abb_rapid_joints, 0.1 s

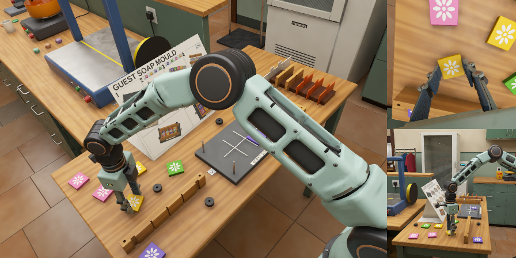R joints -9 57 27 77 -29 53 4, 573 250 28, 0 0 -100, 61 -79 0, 52. Torso joints 412. Base. Camera 45 324 774, 60 -38 -70, -61 -79 -10
MoveAbsJ [-8.6,57.2,27.0,76.9,-28.8,53.0,4.5], vmax, fine, tool0;
g_MoveTo 51.9;
Set_torso [411.7];
Set_base [0.0,0.0,0.0];

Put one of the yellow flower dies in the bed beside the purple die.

MoveAbsJ [-6.1,53.5,28.1,79.6,-28.0,54.0,1.9], vmax, fine, tool0;
g_MoveTo 47.0;
